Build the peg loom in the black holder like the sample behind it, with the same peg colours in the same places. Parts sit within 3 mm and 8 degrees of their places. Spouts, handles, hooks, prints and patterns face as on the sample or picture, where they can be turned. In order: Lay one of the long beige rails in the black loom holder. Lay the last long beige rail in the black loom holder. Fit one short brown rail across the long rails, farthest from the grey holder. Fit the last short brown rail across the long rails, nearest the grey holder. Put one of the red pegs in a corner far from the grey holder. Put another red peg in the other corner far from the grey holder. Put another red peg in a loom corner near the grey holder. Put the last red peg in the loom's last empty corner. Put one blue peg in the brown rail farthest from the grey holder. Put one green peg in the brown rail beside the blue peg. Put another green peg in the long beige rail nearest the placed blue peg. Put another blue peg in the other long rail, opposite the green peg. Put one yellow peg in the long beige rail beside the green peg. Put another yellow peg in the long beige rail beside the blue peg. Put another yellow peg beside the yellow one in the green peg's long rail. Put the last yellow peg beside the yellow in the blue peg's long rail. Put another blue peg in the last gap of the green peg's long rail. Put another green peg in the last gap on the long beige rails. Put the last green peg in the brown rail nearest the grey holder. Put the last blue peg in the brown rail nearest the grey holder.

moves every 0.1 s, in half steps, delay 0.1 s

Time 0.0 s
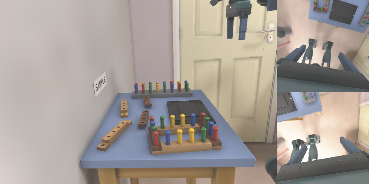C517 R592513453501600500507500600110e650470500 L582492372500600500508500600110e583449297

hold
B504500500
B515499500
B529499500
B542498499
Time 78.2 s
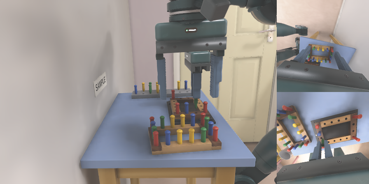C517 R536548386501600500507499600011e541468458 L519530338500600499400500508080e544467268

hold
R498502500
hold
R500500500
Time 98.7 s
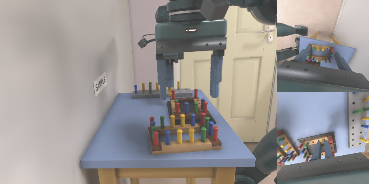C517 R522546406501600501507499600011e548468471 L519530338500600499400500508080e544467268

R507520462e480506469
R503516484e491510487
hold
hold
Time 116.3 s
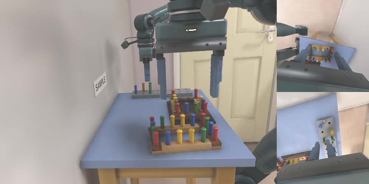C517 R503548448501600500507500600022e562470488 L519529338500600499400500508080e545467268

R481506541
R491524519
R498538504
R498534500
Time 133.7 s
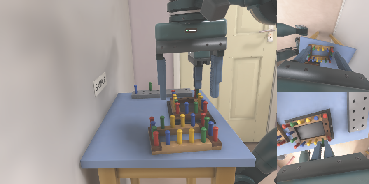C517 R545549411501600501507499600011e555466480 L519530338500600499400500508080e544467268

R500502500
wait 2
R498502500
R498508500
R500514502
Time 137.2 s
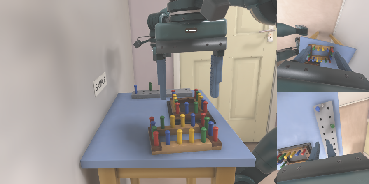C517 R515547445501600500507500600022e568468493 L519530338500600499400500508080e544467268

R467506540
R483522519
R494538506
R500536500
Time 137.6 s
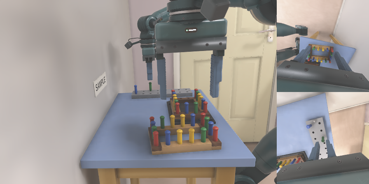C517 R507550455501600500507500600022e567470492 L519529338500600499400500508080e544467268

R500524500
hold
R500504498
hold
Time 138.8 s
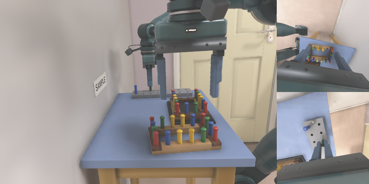C517 R507555455501600500507500600011e566472492 L519530338500600499400500508080e544467268

R505462492
R511466483
R527480460e504482500
R540492439e494484494
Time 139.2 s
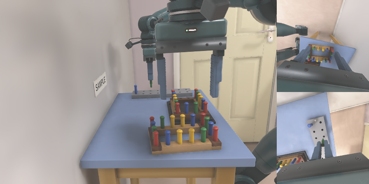C517 R508548453500600500507500600011e568469493 L519530338500600499400500508080e544467268

R552500421e491488491
R556502414e483490485
R558500412
R558500412
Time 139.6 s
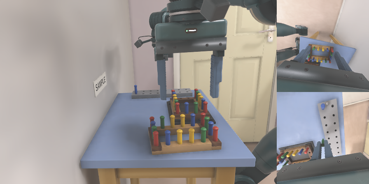C517 R519547437500600501507499600011e566466490 L519530338500600499400500508080e544467268

R550502423
R538504441
R525510464
R511514483
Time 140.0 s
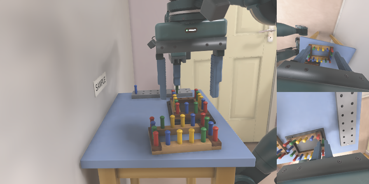C517 R530547420500600501507499600011e559465484 L519530338500600499400500508080e544467268

R504510494
hold
hold
hold
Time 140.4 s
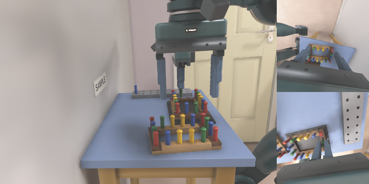C517 R532549418501600500507500600011e558466483 L519530338500600499400500508080e544467268

R498504500498502500500
R498508500
R500514502
R500518502
R500520502
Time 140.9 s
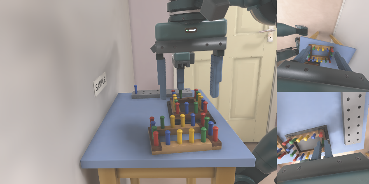C517 R532551418501600500508500600011e558467483 L519530338500600499400500508080e544467268

R500522502
R502524502
R502526502
hold
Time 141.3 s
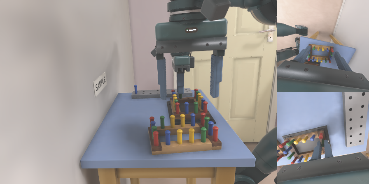C517 R532554418500600499508501600011e557469483 L519529338500600499400500508080e544467268

hold
hold
R500510502
R500504502500500498510
R500502502500500498505
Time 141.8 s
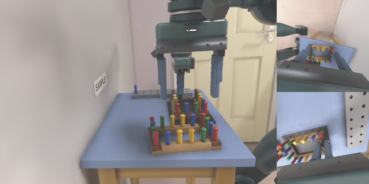C517 R532555418500600499508501600011e557470483 L519530338500600499400500508080e544467268

R500496500e498490496
R500482500
R498472500
R500472500
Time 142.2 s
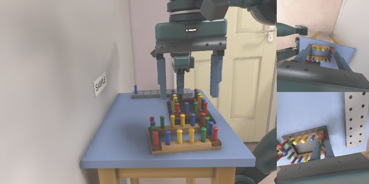C517 R532554419501600499508501600016e557468483 L519529338500600499400500508080e544467268

R498476500
R492488505
R479496517500500500506
R460500531
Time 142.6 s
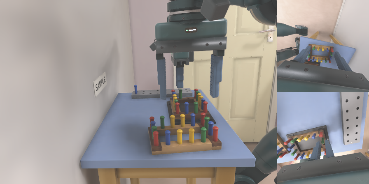C517 R531549419501600499508501600016e558466484 L519529338500600499400500508080e544467268

R441502544
R426502555
R420500560
R417500562e492502493
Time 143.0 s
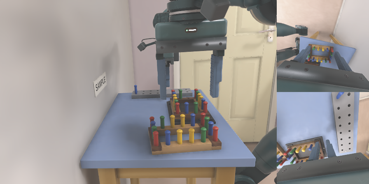C517 R518549428501600499508501600022e560468486 L519530338500600499400500508080e544467268

R418500560e485504487
R420500556502500502500
R428502553
R447500540
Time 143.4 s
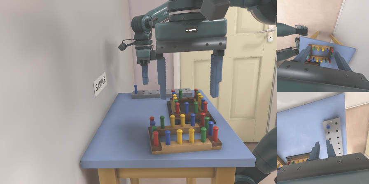C517 R500549441501600499508501600022e557469484 L519529338500600499400500508080e544467268

R466504526
R483518513
R494532504
R500530500
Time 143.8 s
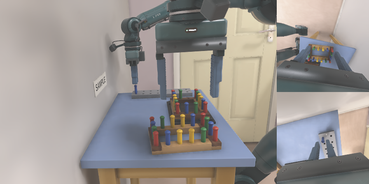C517 R491551447501600499508501600022e555472481 L519530338500600499400500508080e544467268

R500520500
R500510500
R500504500
hold
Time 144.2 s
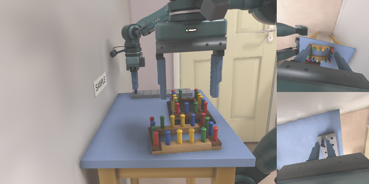C517 R491556447501600500508500600022e554474481 L519530338500600499400500508080e544467268

hold
R500500500500500500478
hold
hold
hold
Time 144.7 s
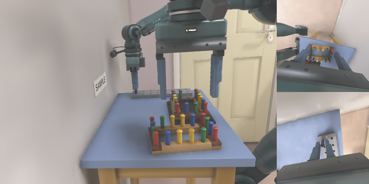C517 R491556447501600500508500600014e554475481 L519530338500600499400500508080e544467268

R500496500
R500482500
R502464498
R511442493
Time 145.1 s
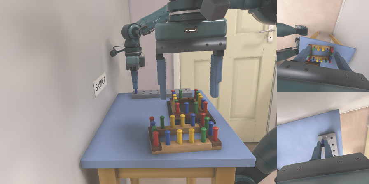C517 R491554447500600500508500600011e554474481 L519530338500600499400500508080e544467268

R521428485
R544440471e523460516
R565466457
R580486450
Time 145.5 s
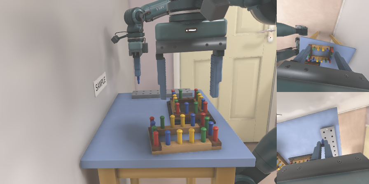C517 R497541444500600500508500600011e558467484 L519530338500600499400500508080e544467268

R586496444
R588500442
R588500442e510488505
R588502442e502484496
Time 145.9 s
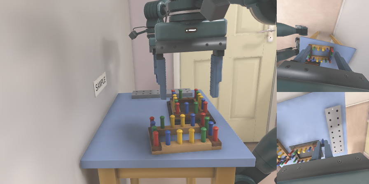C517 R518539431500600500508500600011e563463488 L519530338500600499400500508080e544467268

R584502444
R572510453
R555520466
R531536480
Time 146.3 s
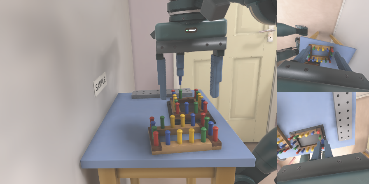C517 R534540421500600500508500600011e562461486 L519530338500600499400500508080e544467268

R513548491
R502540496
R500524500
R500512500
